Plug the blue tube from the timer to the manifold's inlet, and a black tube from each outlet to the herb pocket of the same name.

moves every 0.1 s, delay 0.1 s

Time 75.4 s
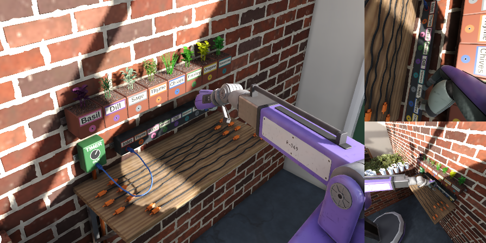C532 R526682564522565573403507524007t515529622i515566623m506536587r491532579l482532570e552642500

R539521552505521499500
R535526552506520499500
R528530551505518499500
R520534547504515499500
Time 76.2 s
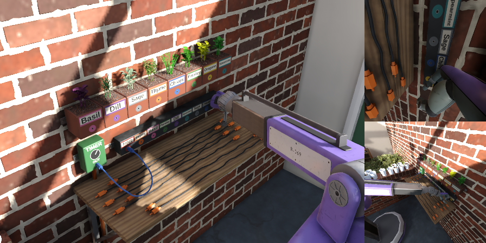C532 R548701598553558562422504563007t515529622i515566623m506536587r491532579l482532570e552662528

R496509505
R498503502
hold
hold
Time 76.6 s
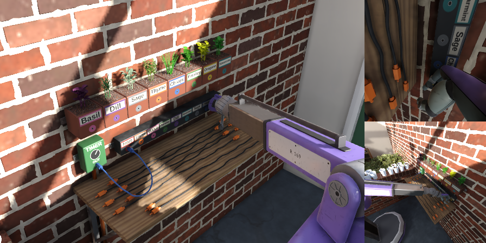C532 R547706601554557562423503564007t515529622i515566623m506536587r491532579l482532570e550667531

R500499499
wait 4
R500499499
hold
hold
hold
R499515500500499500500
R497529500500498500500
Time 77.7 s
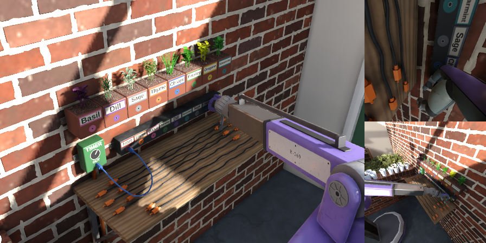C532 R546706600554557562423503564007t515529622i515566623m506536587r491532579l482532570e550667530

R497532500
R498523500
R500515499
R501510499
